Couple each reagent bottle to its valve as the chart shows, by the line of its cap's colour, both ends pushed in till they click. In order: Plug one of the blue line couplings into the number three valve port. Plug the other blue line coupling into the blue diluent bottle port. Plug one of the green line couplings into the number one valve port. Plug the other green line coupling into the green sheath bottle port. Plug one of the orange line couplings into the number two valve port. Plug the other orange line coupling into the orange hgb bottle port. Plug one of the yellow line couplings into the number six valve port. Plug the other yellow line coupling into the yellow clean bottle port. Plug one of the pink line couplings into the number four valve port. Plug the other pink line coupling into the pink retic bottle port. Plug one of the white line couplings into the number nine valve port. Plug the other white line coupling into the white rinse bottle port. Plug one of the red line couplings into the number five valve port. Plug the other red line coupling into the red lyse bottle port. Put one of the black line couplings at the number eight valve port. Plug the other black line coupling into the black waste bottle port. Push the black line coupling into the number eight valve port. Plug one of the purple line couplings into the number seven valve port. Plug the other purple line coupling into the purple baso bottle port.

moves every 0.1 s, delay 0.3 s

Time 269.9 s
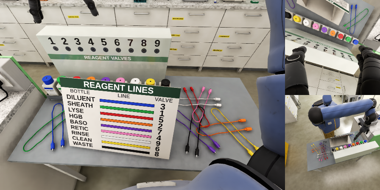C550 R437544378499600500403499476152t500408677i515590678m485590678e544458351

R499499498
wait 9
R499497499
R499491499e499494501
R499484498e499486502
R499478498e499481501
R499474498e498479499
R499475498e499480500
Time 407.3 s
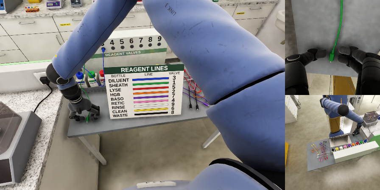C550 R421677353500600500598500521030t500473659i515526660m485526660e500518372

R500501499
hold
Rt500503500i500496500m500496500
R501500499t500504500
R502500500t500504500i500496500
R502499500t500503500i500496500m500496500
R501499499t500503501i500496501m500496501
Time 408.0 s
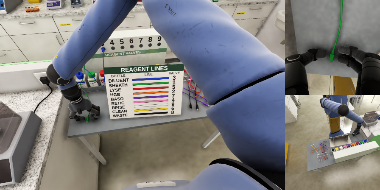C550 R420677353500600500598500521027t500474658i515524660m485524660e500518372

Ri500496500m500496500
Rt500503500i500495500m500495500
Rt500504500i500495500m500495500
Rt500504500i500495500m500495500
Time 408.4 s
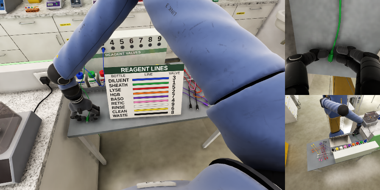C550 R421677353500600500598500521018t500479659i515519660m485519660e500518372

Rt500504500i500495500m500495500
Rt500499500i500495500m500500501
Ri500495500m500501500
Ri500494500
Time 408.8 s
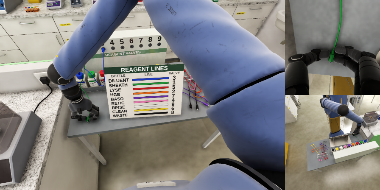C550 R421677353500600500598500521010t500482659i515514660m485514660e500518372

Ri500494500
Ri500494500
Ri500494500
Rt500504499i500498499m500498499
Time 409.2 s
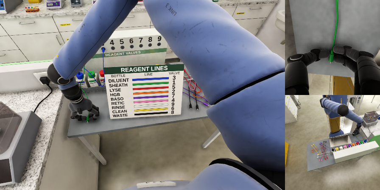C550 R421677353500600500598500521009t500480659i515510661m485515660e500518372

Rt500509496i500495496m500494497
Rt500513493i500492494m500490495
R499499499t500514493i500490494m500489495
R500496499t500511494i500491495m500491496
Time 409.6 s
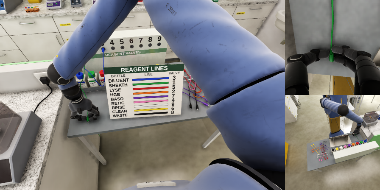C550 R421677353500600500598500521008t500480659i515507661m485515660e500518372

R500492499t500509496i500493496m500492497
R499489499
R499488499
R499489499i500492496
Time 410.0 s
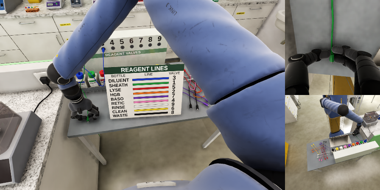C550 R421676353500600500598500521005t500483658i515507660m485515660e500518372

R499492499e501495499
R500495499e500496499
hold
R499498499
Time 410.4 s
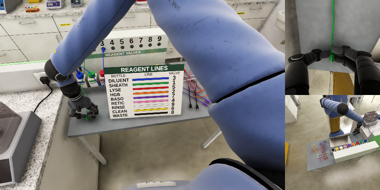C550 R421672353500600500598500521006t500483658i515507660m485515661e502514372

hold
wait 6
R500496499
R499493499
R498486500500499500500
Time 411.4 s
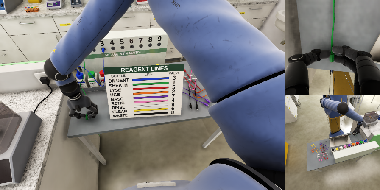C550 R421671353500600500598500521006t500483658i515507661m485515661e502513371

R497479502501497500500
R494471507502493500500
R490465512502489500500
R486459518504485500500e497467485
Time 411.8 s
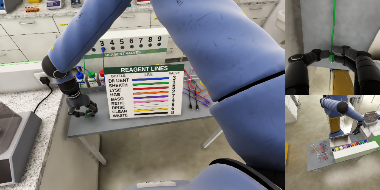C550 R421666354500600500598500522006t500483658i515507661m485515661e502511371

R483458522505482500500e495465482
R481457523505480501500t500510495m500491495e497467482
R482457524505480501500t500511494i500490494m500490495
R484460524507481503500t500512494m500489495
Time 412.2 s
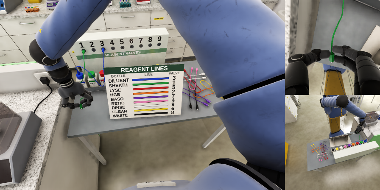C550 R416651361499600505591499540006t500483658i515507661m485515661e503498366

R485465524509482506500t500513493i500489493m500489494
R487474524511483511500i500489494
R489483523514485516500
R494491521516488521500
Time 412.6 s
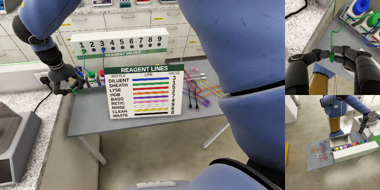C550 R408633372492599514575497566005t500483658i515507661m485514661e503483358

R498496517517493524500e541509521
R504498510517499526500e538516522
R508498505516503526500e533524523
R510498501516506525500e524530523
